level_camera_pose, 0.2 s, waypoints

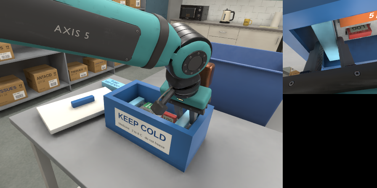R 138 283 394, 26 91 32, -80 2 60, 28. Camera 399, 2 48 88, 100 -4 0
R534571349526591532420502560028

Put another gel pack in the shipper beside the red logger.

R534577349526591532420502560021
